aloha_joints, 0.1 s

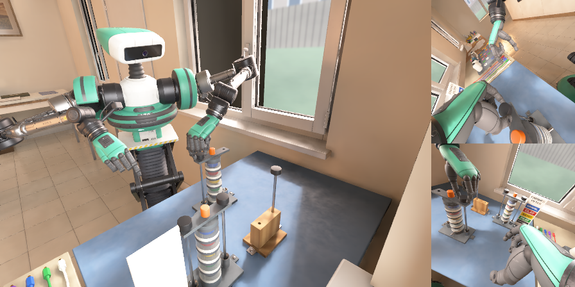R joints 69 65 -58 134 70 -63 54, 415 -87 234, -10 31 -94, 94 34 1, 49, tips 15 3 124, 15 90 125, 6 44 75, -10 40 66, -22 39 59. L joints -49 122 57 110 129 -50 -40, 456 133 250, -1 0 -100, -24 97 0, 13, tips 16 -27 124, 15 -67 125, 7 -44 71, -10 -41 63, -21 -39 57. Torso joints 244. Base. Camera 1095 -56 583, -85 33 -41, 38 92 -5
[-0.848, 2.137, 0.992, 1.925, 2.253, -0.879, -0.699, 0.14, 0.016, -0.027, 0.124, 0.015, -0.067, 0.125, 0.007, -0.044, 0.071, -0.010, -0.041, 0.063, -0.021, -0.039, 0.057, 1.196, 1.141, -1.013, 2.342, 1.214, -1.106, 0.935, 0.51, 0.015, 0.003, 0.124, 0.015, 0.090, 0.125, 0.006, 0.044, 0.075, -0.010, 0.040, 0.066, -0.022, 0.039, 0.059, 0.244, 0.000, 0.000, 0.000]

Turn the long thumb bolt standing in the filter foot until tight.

[-0.946, 2.197, 1.079, 1.803, 2.383, -1.041, -1.019, 0.00, 0.019, -0.061, 0.110, 0.020, -0.034, 0.110, 0.007, -0.044, 0.069, -0.010, -0.041, 0.060, -0.020, -0.040, 0.054, 1.196, 1.143, -1.012, 2.344, 1.215, -1.105, 0.935, 0.51, 0.015, 0.003, 0.124, 0.015, 0.090, 0.125, 0.006, 0.044, 0.075, -0.010, 0.040, 0.065, -0.021, 0.039, 0.059, 0.244, 0.000, 0.000, 0.000]
